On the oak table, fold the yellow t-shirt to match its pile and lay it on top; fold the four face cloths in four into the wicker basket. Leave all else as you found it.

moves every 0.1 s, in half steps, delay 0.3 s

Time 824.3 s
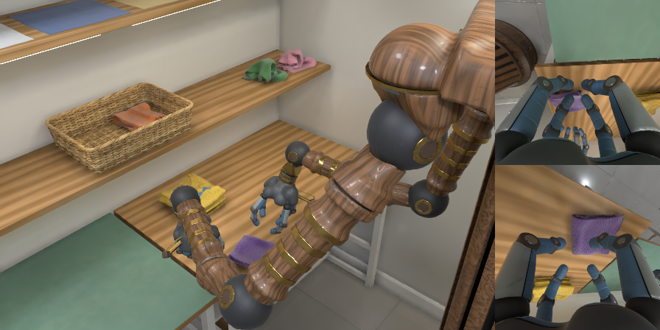C533 R509769572467594493413467463067t500457679i543500679m500543679r457500678e621706518 L457762524508596525400508499028t500524679i524500679m500476679r476500679e493684411

R500508500490514490500 L508498492504500500500
R498506500490516490500 L508498492504500500500
R500506500492516490500 L506498490504500500500
R500504500494514492500 L506498492
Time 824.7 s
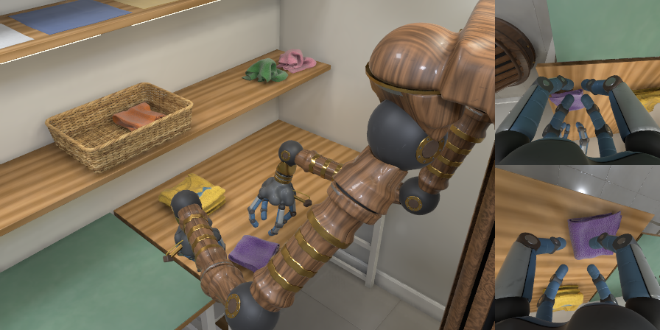C533 R509771571473596489407472478067t500457679i544500679m500543679r457500678e615704520 L458761522508596529400508499028t500524679i524500679m500476679r476500679e496686408

R500506500492512492500 L506498494504500498500
R500506500492512492500 L508498494
R500504500494512492500 L506498494502500500500
R502504500496510494500 L506498496
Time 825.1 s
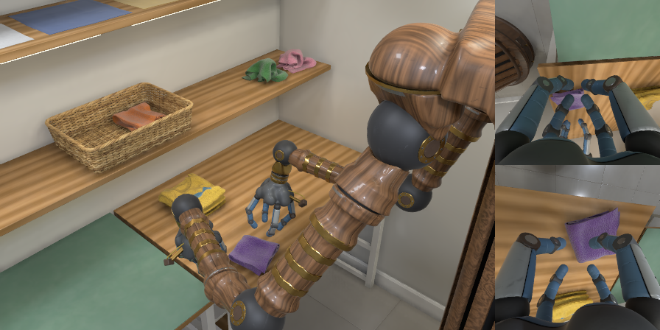C533 R508773571479597486403477490067t500457679i544500679m500543679r457500678e609703521 L458761520508595531400508500028t500524679i524500679m500476679r476500679e499687405

R502500500498506496500 L504498496502500500500
hold
hold
hold
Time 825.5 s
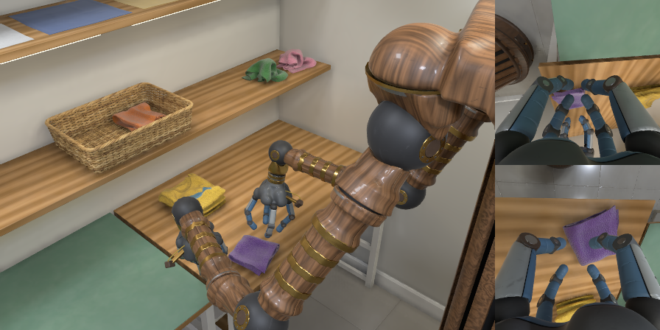C533 R508774571483597483402483499067t500457679i544500679m500543679r457500678e605701522 L459761519509594533400509500028t500524679i524500679m500476679r476500679e500688403

R500498500500492500500
R496498500500484500500
R494496500500480500500e472486506
R492498500500478500500
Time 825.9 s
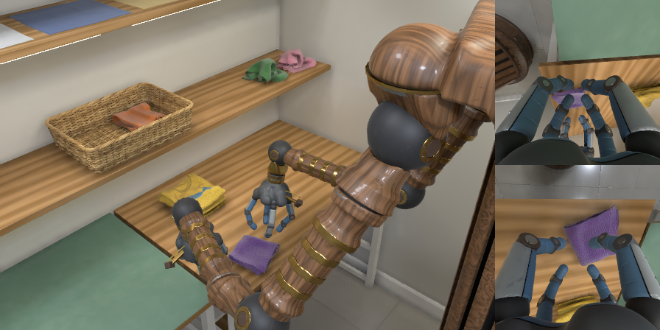C533 R508774571484597483401483499067t500457679i544500679m500543679r457500678e605701522 L459761519509594533400509500028t500524679i524500679m500476679r476500679e501688403

R490498500500478502500
R494502500500478500500
R492502500500478500500
R492508500500480500500
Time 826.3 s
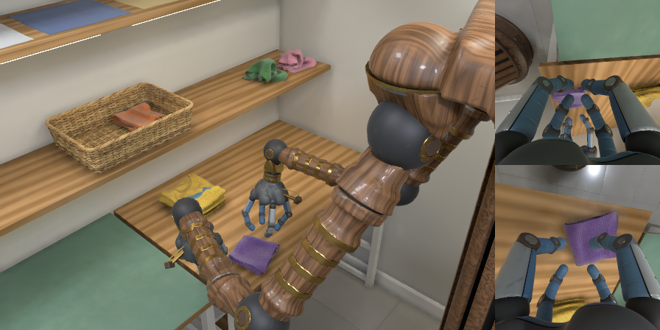C533 R506774571486597480403483484067t500457679i544500679m500543679r457500678e601699523 L459761519509594533400509500028t500524679i524500679m500476679r476500679e501688403

R494514498500484500500
R494520498500488500500
R498528498
R500532498500498502500
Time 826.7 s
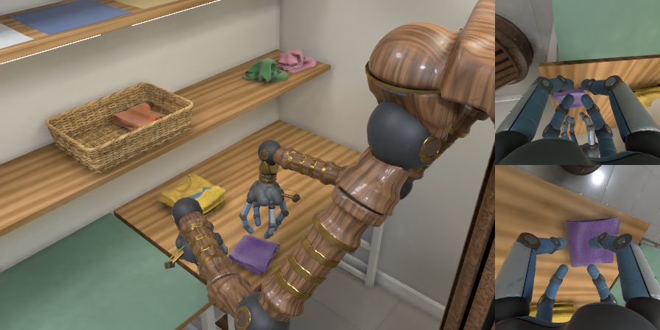C533 R504775571490597478407483468067t500457679i544500679m500543679r457500678e596696526 L459761519509594533400509500028t500524679i524500679m500476679r476500679e501688403

R500534498
R500534496
R502532496
R502528498
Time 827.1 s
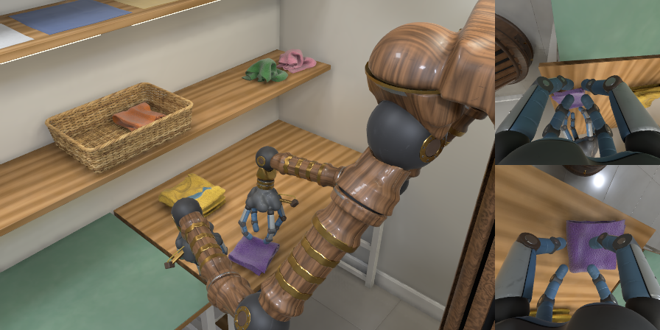C533 R503782571491597477408483464067t500457679i543500679m500543679r457500678e594695527 L459761519509594533400509500028t500524679i524500679m500476679r476500679e501688403

R504516500
hold
R504498500
Ri499500500m500499500
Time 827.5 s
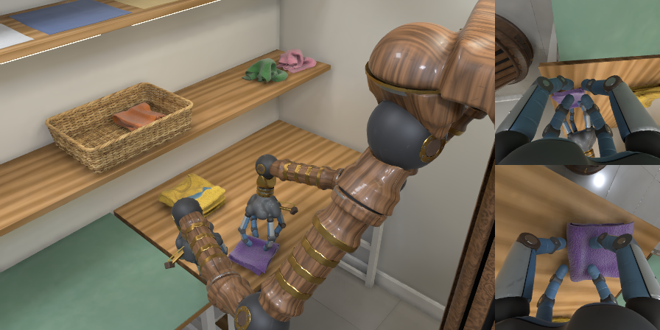C533 R502789570491597477408483464067t500457679i544500679m500543679r457500678e593694529 L459761519509594533400509500028t500524679i524500679m500476679r476500679e501688403

Rt500503500i497500500m500497500r502500500
R502500498498500500500t500505500i495500500m500495500r504500500
R502502498496500502500i495500500m500495500
R502502498494500502500t500505500i494500500m500495500r504500500
R502502498494500502500t500505500i494500500m500495500r504500501
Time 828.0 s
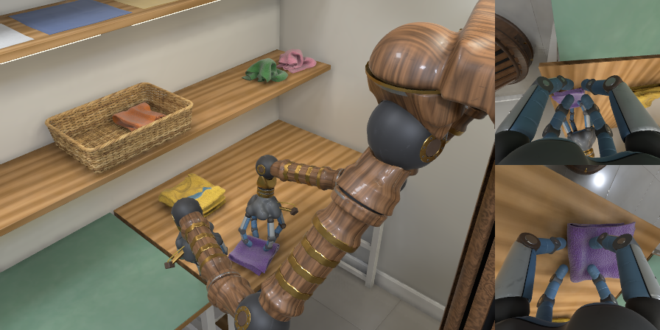C533 R502789570490597478408483464066t500457679i543500679m500543679r457500678e593694529 L459761519509594533400509500028t500524679i524500679m500476679r476500679e501688403

R502500498494500504500i494500500m500494500r504500501
R502500496494500504500t500504500i493500499m500494499r505500500
R502500496494500502500t500504500i493500499m500494499r506500499
R500500496494500502500t500504500i493500499m500494499
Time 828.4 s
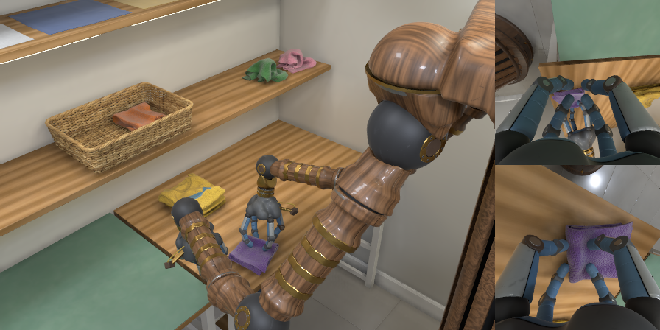C533 R502790570489596474408480465055t500464679i538500679m500538679r462500679e592693530 L459761519509594533400509500028t500524679i524500679m500476679r476500679e501688403

R500500496494500504500t500504500i494500500m500495500r505500500
R502500496494500504500t500504500i494500499m500495500r504500500
R502500498494500502500t500504500i494500499m500495500r504500500
R500500498494500502500t500504500i493500499m500494499r505500500
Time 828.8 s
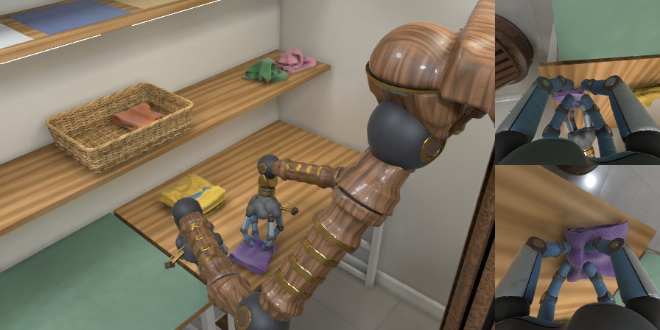C533 R502790569487594469409477466044t500469679i532500679m500533679r468500678e592693531 L459761519509594533400509500028t500524679i524500679m500476679r476500679e501688403

R500500496494500504500t500505500m500494499
R502500496494500504500t500505500i494500499m500494499r505501500
R502502496494500502500t500505500i493500499m500494500r505501500
R502502496494500502500t500506500m500494500r505500500
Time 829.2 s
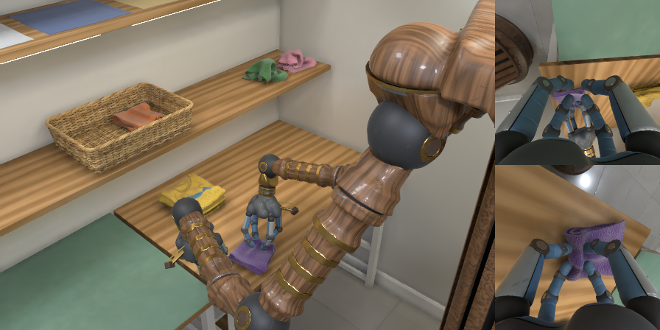C533 R502790568486593465409474467036t500473679i527500679m500528679r472499679e591692532 L459761519509594533400509500028t500524679i524500679m500476679r476500679e501688403

R502502496494500502500t500506499i493500499m500494499r506500499
R502502496494500504500t500507499i498499499m500492499r507500499
R502502496494500504500t500501499m500492498r507500499
R502502496496500502500m499497498r507500499
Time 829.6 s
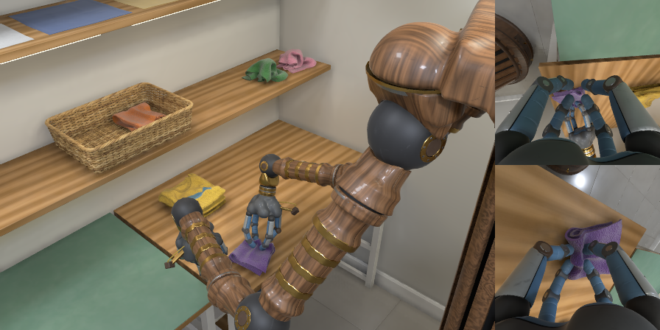C533 R501790568484591461410470468028t500477680i524501680m500525680r476500680e590691534 L459761519509594533400509500028t500524679i524500679m500476679r476500679e501688403

Rt500514493i479499490m499480489r518501490
Rt500526485i463499477m499465477r533501478
Rt500533478i453499465m498455466r542501466
Rm498458467
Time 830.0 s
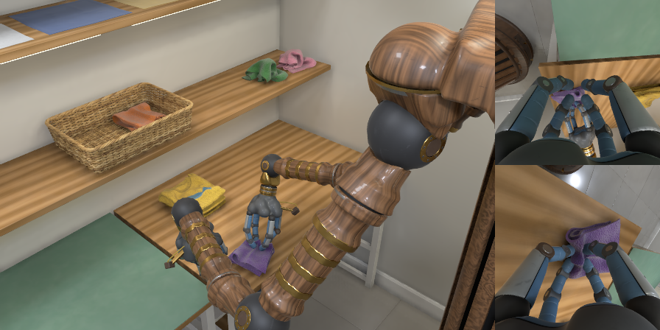C533 R501790567482589457411467470023t500479680i525501680m501522681r479499680e590691535 L459761519509594533400509500028t500524679i524500679m500476679r476500679e501688403

Rt500528480i458498467r539502469
Rm498460468
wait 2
R502488494502500500500 L502498498500500502500
R500476492504500498500 L502496494
R500468490506500498500 L504494492498500502500
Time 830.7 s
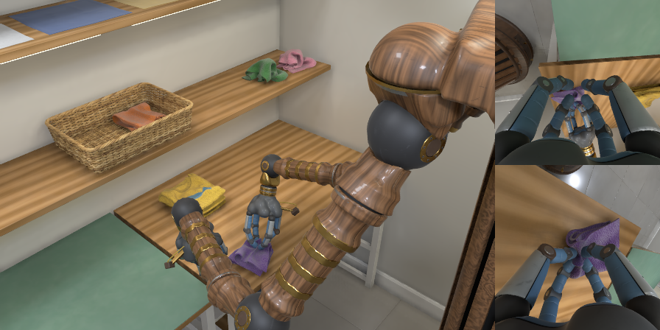C533 R501790567482589457411467470012t500485677i518502678m502517678r484498677e590691535 L459761519509594533400509500028t500524679i524500679m500476679r476500679e501688403

R498464490508500498500 L504494492
R498462488508500498500t500525483i462498472m498464473r534502473 L504494494
R496460488508500496500t500527481i459498468m498460469r538502470 L502494492500500502500
R498458484508498496500 L502494492
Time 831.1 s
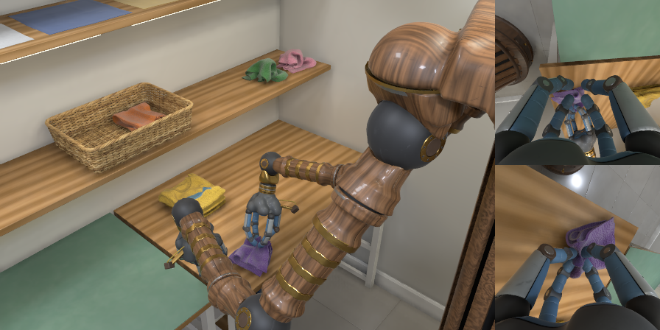C533 R501786566483590460410469469012t500485677i518502678m502516677r484498677e592693532 L459761518508594533400508500028t500524679i524500679m500476679r476500679e501688402

R496456482508498496500 L502494490498500502500
R494454480510500494500t500525483i462498472m498464473r534502473e492500478 L502494490498500502500
R492452478512500494500t500528480i459498468m498460469r538502469 L502494490
R492452474512500494500 L502494488498498502500
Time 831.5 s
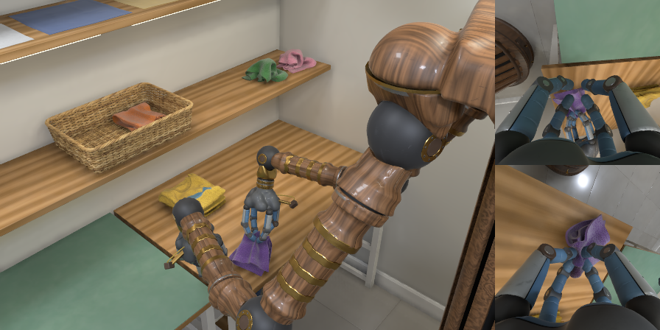C533 R500777563485593466409473467011t500485677i518502678m502516677r484498677e594695527 L459760516507594533400507500028t500524679i524500679m500476679r476500679e502688400

R494452476512500494500 L502492488498498504500
R494452476512498496500m498461469 L502492488
R492454478512498498500 L504494488498500502500
R494458480512498500500 L502494488498500504500
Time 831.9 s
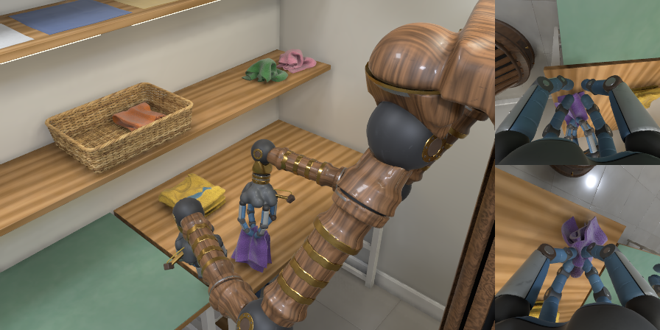C533 R498767558489596474408480465011t500485677i518502678m502516677r484498677e595696522 L458759514505595531400506499028t500524679i524500679m500476679r476500679e502688399

R496462484512496502500 L500492488
R498464486512490504500 L502492488498500502500
R498468490512486508500 L504492488498500502500
R500472496514482510500 L502492486498500504500
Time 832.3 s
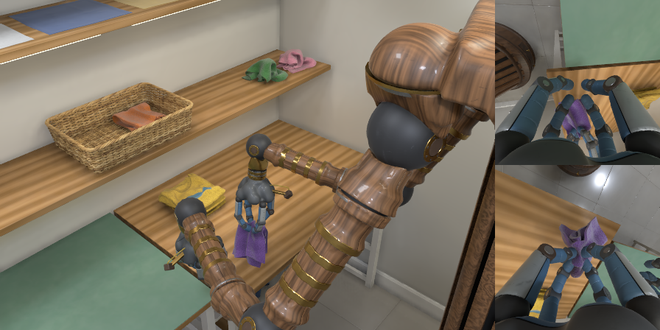C533 R496757554491598483408485462011t500485677i518501678m502516677r484497677e595697519 L458758511503595530400503499028t500524679i524500679m500476679r476500679e503688396

R502474500516478510500t500528480 L502492486
R502476502516474512500 L502492486498500502500
R504480502516470512500 L500492486498500502500
R504480506516470512500 L500492486498500504500
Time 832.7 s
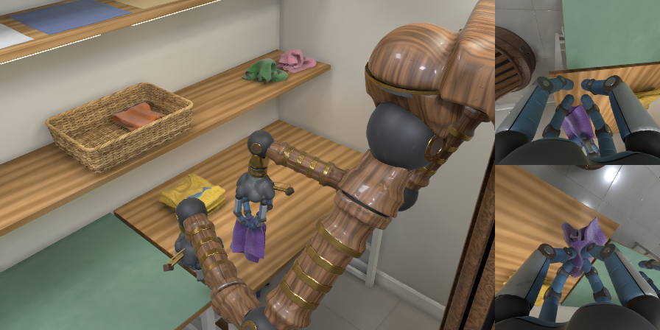C533 R495751552487599492414485452011t500485677i518502677m502516677r484497677e599699517 L458757508501596529400501498028t500524679i524500679m500476679r476500679e504688394

R504480506516470512500 L502492486
R504480508516472512500 L502490486500498502500
R502480508516474512500t500526482i463497472m500464472r536504472 L502490484498498504500
R502480506516476510500t500521487i470497480m500470480r529504480 L502492486
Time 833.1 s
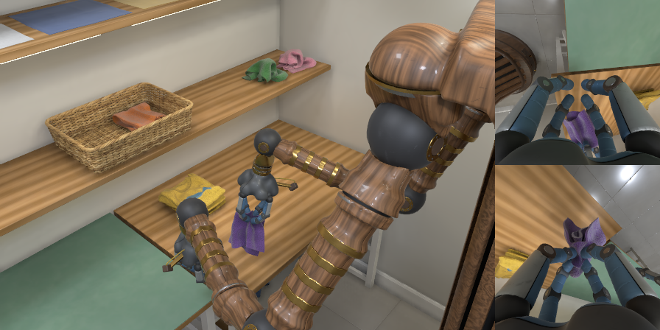C533 R494746553479598500427485433011t500485677i517502677m500516677r484496677e604701516 L457755505499596528400499498028t500524679i524500679m500476679r476500679e504687391

R500478506516478508500t500515491i477497486m501478486r522505486 L502492488498500502500
R498478504516478506500t500513493i482497490m501482490r518505489 L500494486498500502500
R498474504516480504500 L500494486498500504500
R498472502516482504500m501481489 L502492486
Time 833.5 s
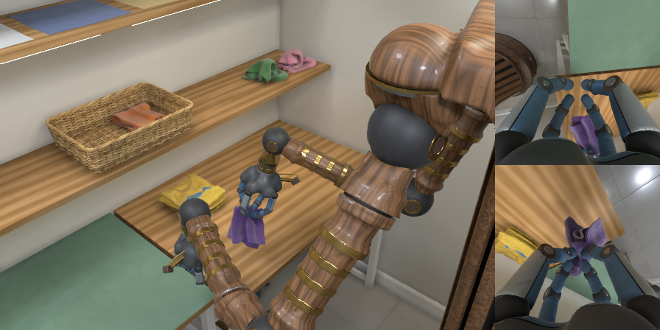C533 R494742555471595507444489418012t500485678i517503677m499516677r484495678e610703516 L457754502496596527400497498028t500524679i524500679m500476679r476500679e505687389

R496472500516482502500i481497489 L504492488498500502500
R496472500516482500500 L502492488498500502500
R496472500518484500500 L502492488
R496472498518484500500 L502492488498500502500
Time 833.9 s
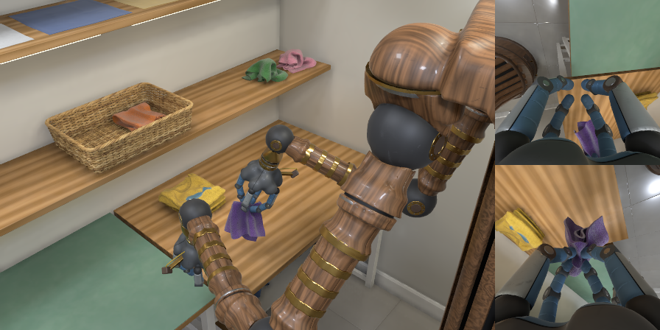C533 R493736556466593513457497410014t500484678i517504678m499517678r483495678e611704516 L457753499494596526400495497028t500524679i524500679m500476679r476500679e506686386

R496472498516484500500t500515491i479496487m502478487r521506487 L502494488498500504500
R496472498516486498500 L502494488
R494472496516486498500 L502492490500500502500
R494472498516486498500t500518489i475496484m502474484r525506483 L502494490500500502500
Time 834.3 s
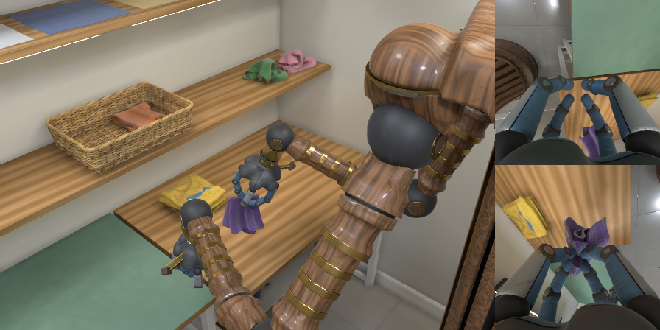C533 R491730556464591521469509405014t500484678i517504677m498517677r483494678e611703516 L457751496493597525400494498028t500524679i524500679m500476679r476500679e506686384

R496474498516488498500t500521486i471496480m502470480r529506479 L502494490498498502500
R496476496514488498500t500524484i467496477m503467477r533507476 L502494492498498502500
R496476496514490498500t500527481i464496473m503464473r536507472 L502494494
R496478498514490498500t500529479i462496469m503461469r539507468 L502494492500500502500
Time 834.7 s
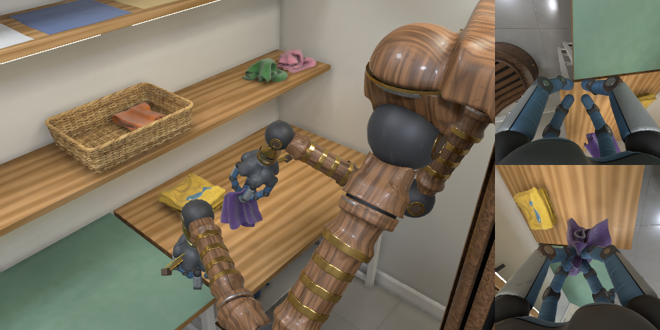C533 R489724556463589527480521404013t500484678i516504677m497516677r483493678e609703515 L456750494491596525400491498028t500524679i524500679m500476679r476500679e507685382

R498480498512490496500 L502494492
R498480498510492498500m504461470 L502496492498500502500
R498482498510494498500i463495470 L502496494
R500490498
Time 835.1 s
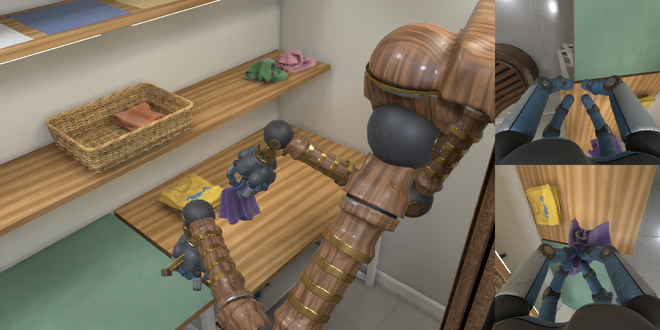C533 R488720555462586534488532406012t500484678i515504676m496516676r483493677e608702515 L456750492490597524401490497028t500524679i524500679m500476679r476500679e507685380

R502496500502498500500e494498492
hold
hold
hold
